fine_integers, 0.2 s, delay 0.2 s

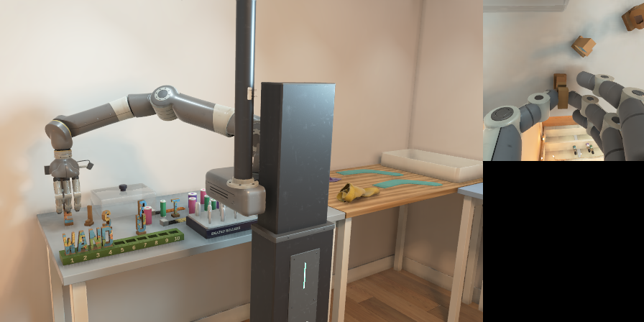R 550 534 77, -8 0 -100, -100 4 8, 8, tips 0 -18 176, 30 26 178, 0 14 179, -30 25 178. Base. Camera -1005 748 555, 83 -52 -21, -52 -85 2
55015,53395,7651,21372,-22208,-935,833,0,-1798,17566,3034,2585,17775,0,1365,17881,-3034,2543,17777,0,0,0

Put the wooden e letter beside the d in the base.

54659,53325,12506,21464,-22112,-929,0,0,-973,17239,3034,2627,17782,0,233,17406,-3034,2514,17782,1,0,0
